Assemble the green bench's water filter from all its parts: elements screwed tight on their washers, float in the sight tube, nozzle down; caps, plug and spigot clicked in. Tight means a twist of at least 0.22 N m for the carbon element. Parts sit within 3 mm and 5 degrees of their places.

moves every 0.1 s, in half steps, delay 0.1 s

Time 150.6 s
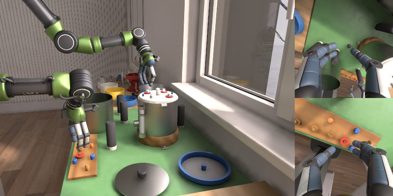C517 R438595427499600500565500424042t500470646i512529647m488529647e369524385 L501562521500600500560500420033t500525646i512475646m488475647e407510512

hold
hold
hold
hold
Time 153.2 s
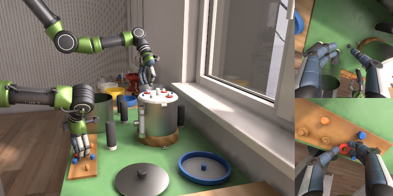C517 R438606427500600500566500425020t500481645i512517646m488519646e371524386 L501562521500600500560500420033t500525646i512475646m488475647e407510512

R501422503500504500500i500493498
R506400508500508500500
R519386526500514500500
R532384541500518500500
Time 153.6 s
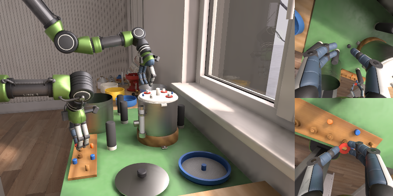C517 R438593428500600500564500423020t500481645i512517646m488519646e369524385 L501562521500600500560500420033t500525646i512475646m488475647e407510512

R549388555500520500500
R562396560500520500500
R576408561500522500500
R590420557500526500500
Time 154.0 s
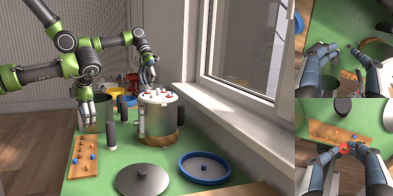C517 R446576436501600500556500417020t500481645i512517646m488519646e375525387 L501562521500600500560500420033t500525646i512475646m488475647e407510512

R605434552500528500500
R615446547502528501500
R620452544502526501500
R623454543502526501500
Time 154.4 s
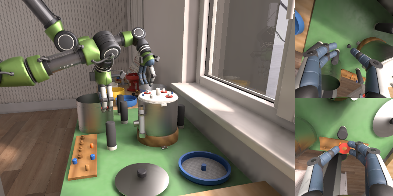C517 R463566445500600500543500410020t500481645i512517646m488519646e390524394 L501562521500600500560500420033t500525646i512475646m488475647e407510511

R623456543500526500500
R623456543501526498500
R623456543501526498500
R621456542501526498500
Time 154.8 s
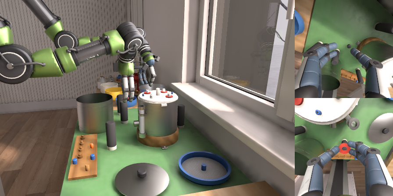C517 R483559452499600500529500404020t500481645i512517646m488519646e408519401 L501562521500600500560500420033t500525646i512475646m488475647e407510511

R615460540501526498500
R602468536501524498500
R572492525501518498500
R540516514501512498500
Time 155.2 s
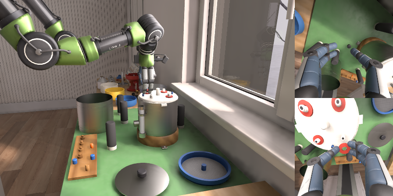C517 R501553459499600500515500401020t500481645i512517646m488519646e424511407 L501562522500600500560500420033t500525646i512475646m488475647e407510511

R513522505
hold
R498504499
hold
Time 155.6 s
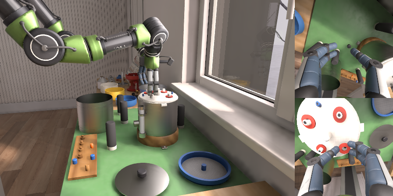C517 R505556460500600500512500401020t500481645i512517646m488519646e427509409 L501562521500600500560500420033t500525646i512475646m488475647e407510511

hold
hold
R499508496
R498516493501500503500
R498516493
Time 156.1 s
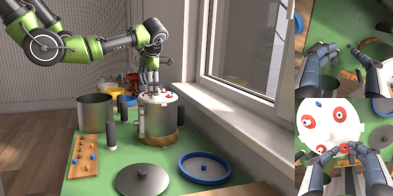C517 R505556460500600500512500401020t500481645i512517646m488519646e427509409 L501562522500600500560500420033t500525646i512475646m488475647e407510511

R498510495
hold
hold
hold
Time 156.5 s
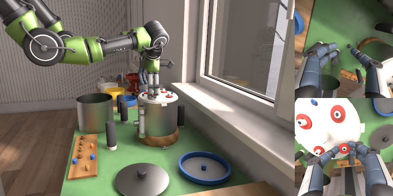C517 R505559459499600501512501401020t500481645i512517646m488519646e427509408 L501562521500600500560500420033t500525646i512475646m488475647e407510511

R498498499
R498500499498500499500t500504499i500497499m500496499
R498506499494500498500t500499500i500499500m500499500
R497508501492500497500t500499500i500502500m500502500
Rt500498500i500503500m500503500
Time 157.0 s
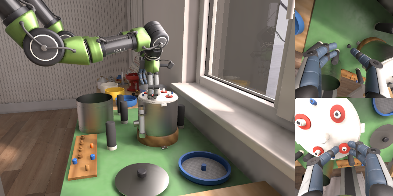C517 R505560459499600498512499401023t500479645i512518647m488520647e427509409 L501562521500600500560500420033t500525646i512475646m488475647e407510511

Rt500497500i500504500m500504500
R498502499t500496500i500503500m500503500
R498488499t500495500
R498466499t500495501
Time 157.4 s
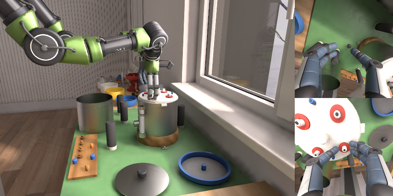C517 R505560459500600497511497401027t500478645i512522647m488524647e427509409 L501562521500600500560500420033t500525646i512475646m488475647e407510511

R486448491501502498500i500502500
R466446477501504498500t500499501i500502500
R436470459500506500500
R410502443500506500500
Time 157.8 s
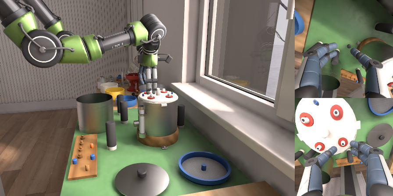C517 R501552457501600498510498401033t500474646i512524647m488524647e424512407 L501562522500600500560500420033t500525646i512475646m488475647e407510511

R394530433502508501500i500501500
R387546429502508501500
R385550428501508503500
R383552427499508502500
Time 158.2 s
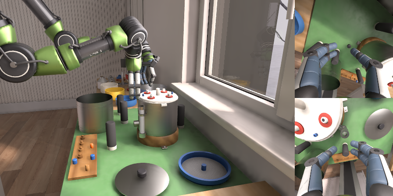C517 R486557447501600499506499400033t500474646i512524647m488524647e411519401 L501562521500600500560500420033t500525646i512475646m488475647e407510511

R383552427500508500500
R383552427500508500500
R385554430502510501500
R388560431502510501500
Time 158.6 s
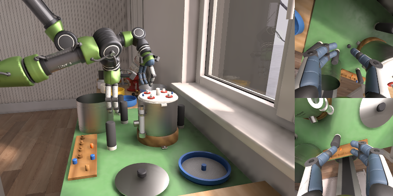C517 R466566434500600499501499400033t500474646i512525647m488524647e384525390 L501562521500600500560500420033t500525646i512475646m488475647e407510511

R400576440502510501500
R422598451500508500500
R446614466500506500500
R471622481500504500500
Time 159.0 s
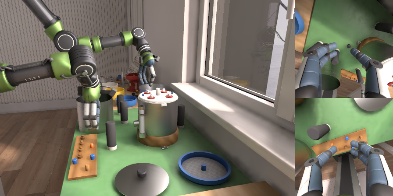C517 R452581426500600500496500400033t500474646i512525647m488524647e368524386 L501562521500600500560500420033t500525646i512475646m488475647e407510512

R486610491500504500500
R494588498
R496558499500502500500
R498532499
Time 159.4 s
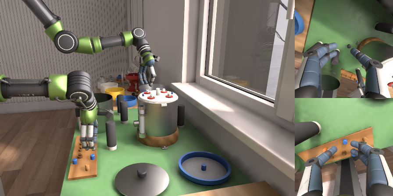C517 R451597425500600500494500400033t500474646i512525647m488524647e367524386 L501562521500600500560500420033t500525646i512475646m488475647e407510512

R498512499
hold
hold
R497514501t500505500i500495500m500496500
R497530501t500506500i500494500m500495500
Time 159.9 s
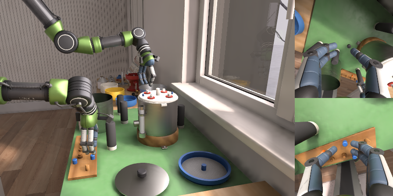C517 R451598425500600500494500400033t500474646i512525647m488524647e368524386 L501562521500600500560500420033t500525646i512475646m488475647e407510511

R497542501t500506500m500495500
R498540499501500498500t500506500i500494500m500495500
R496528499t500506500i500494500m500495500
Rt500506500i500494500m500495500
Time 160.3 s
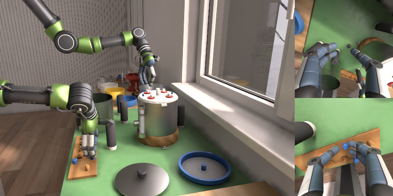C517 R451604425500600500494500400021t500481646i512518647m488519647e369524386 L501562521500600500560500420033t500525646i512475646m488475647e407510512

R498504499t500506500i500494500m500495500
Rt500506500i500494500m500495500
Rt500506500i500494500m500495500
Rt500503499i500498499m500498499
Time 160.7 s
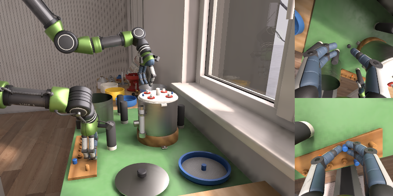C517 R450605425500600500494500400008t500488646i512512647m488514647e369524386 L501562521500600500560500420033t500525646i512475646m488475647e407510512

Rt500506497i500495498m500495498
Rt500510495i500492496m500493497
Rt500511494i500491496m500491496
R498494499t500511495i500490496m500490496
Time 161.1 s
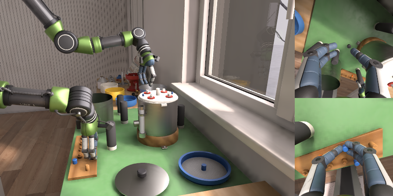C517 R450606425500600500494500400005t500490645i512511647m488513647e369524386 L501562521500600500560500420033t500525646i512475646m488475647e407510512

R498474499
R499446502500502500500
R507414511500504500500
R515392522500506500500
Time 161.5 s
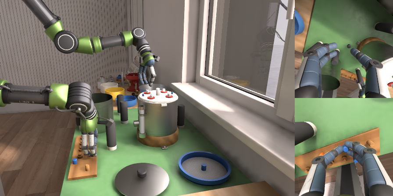C517 R451599425500600500493500400004t500490645i512510647m488512646e368524386 L501562521500600500560500420033t500525646i512475646m488475647e407510512

R530384542500508500500
R543386559500510500500
R553390572500510500500
R560394576500510500500
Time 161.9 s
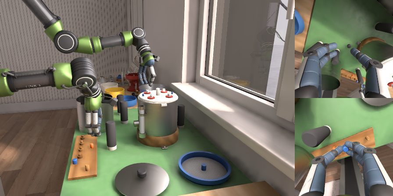C517 R457581433501600500488500401004t500490645i512510647m488512646e373524386 L501562521500600500560500420033t500525646i512475646m488475647e407510512

R569398575500510500500
R579406572500510500500
R591414568500510500500
R600424565502512501500
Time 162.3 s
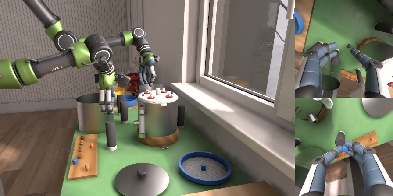C517 R467567444500600500484500401004t500490645i512510647m488512646e383525391 L501562521500600500560500420033t500525646i512475646m488475647e407510511

R608430561502512501500
R615438559502512501500
R618442556500512500500
R619444554500512500500
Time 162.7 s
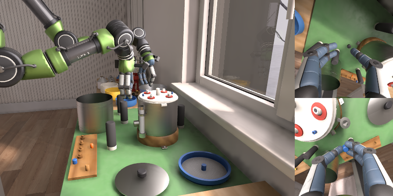C517 R485556454500600500477500403004t500490645i512510647m488512646e402521400 L501562521500600500560500420033t500525646i512475646m488475647e407510511

R619444554501512498500
R619442554501512498500
R621442555501512498500
R619444552501512498500
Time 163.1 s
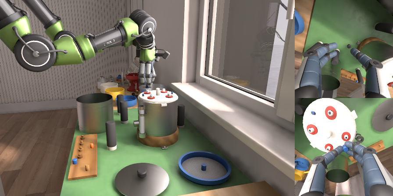C517 R504548463499600500471500404004t500490645i512510647m488512646e421513409 L501562521500600500560500420033t500525646i512475646m488475647e407510511

R619456552501512498500
R614476550501514498500
R584520538501512498500
R552562522501510498500
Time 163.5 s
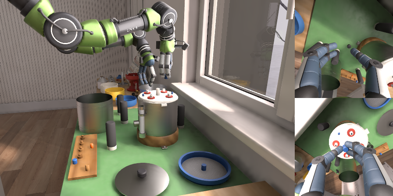C517 R523542472499600500464500407004t500490645i512510647m488512646e438499417 L501562522500600500560500420033t500525646i512475646m488475647e407510511

R519578507
R504570501501504498500
R497544497t500509497m500490496
R497524497501502498500
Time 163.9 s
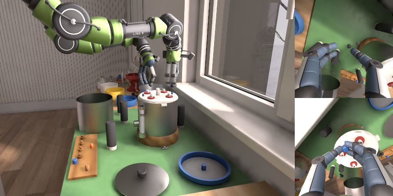C517 R528553474499600500461500408004t500490645i512510647m488512646e443492420 L501562522500600500560500420033t500525646i512475646m488475647e407510511

hold
hold
hold
hold
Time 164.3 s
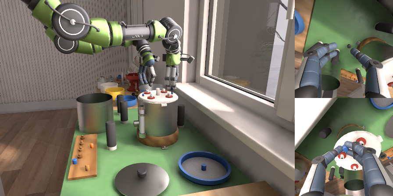C517 R528555474500600500460500408004t500490646i512510647m488512646e443493420 L501562522500600500560500420033t500525646i512475646m488475647e407510511

hold
R496496499
R494496498
hold
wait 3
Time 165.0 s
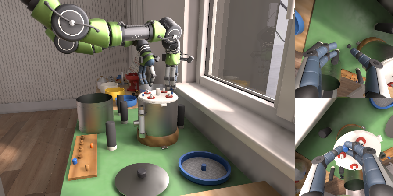C517 R528555474500600500460500408004t500490646i512510647m488512646e443493420 L501562522500600500560500420033t500525646i512475646m488475647e407510511

R499502497494500498500
R501506498489498496500
R501514498487498495500
R498518499
R496516499494500498500
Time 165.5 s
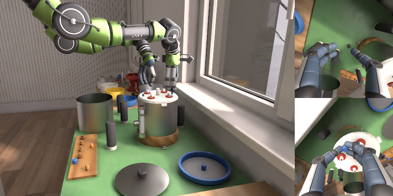C517 R528557474502600494461495408004t500490646i512510647m488512646e443492421 L501562522500600500560500420033t500525646i512475646m488475647e407510511

hold
hold
hold
R497504497499500497500t500512494i500489495m500489495
R499510497497500497500t500519491i500484493m500484493
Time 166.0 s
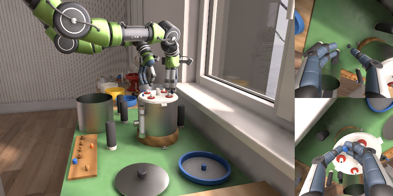C517 R528558474502600493460495408004t500490646i512510647m488512646e443492422 L501562522500600500560500420033t500525646i512475646m488475647e407510511

R499516497t500520490i500483492m500483493
R499518497498500499500
R497514497m500483492
hold
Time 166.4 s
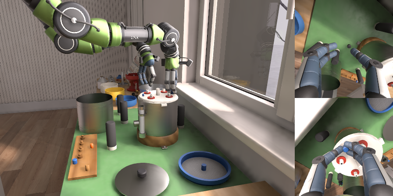C517 R528559474503600492460494408002t500491645i512509646m488512646e443491422 L501562522500600500560499420033t500525646i512475646m488475647e407510511

R497506497
R498498495
R498490495
R498484495
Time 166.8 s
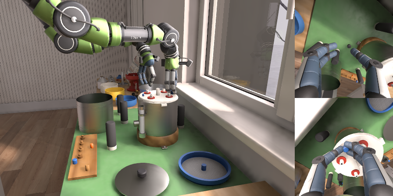C517 R528560474503600492460494408002t500491645i512509646m488512646e443491422 L501562522500600500560500420033t500525646i512475646m488475647e407510511

hold
hold
hold
hold
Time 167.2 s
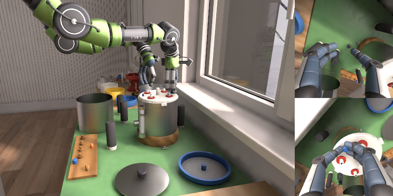C517 R528558474503600492460494408002t500491645i512509646m488512646e442492422 L501562522500600500560500420033t500525646i512475646m488475647e407510511

hold
hold
R498500499t500509496i500492497m500491497
R498506499t500499500i500499500m500499500
Rt500498500i500501500m500501500
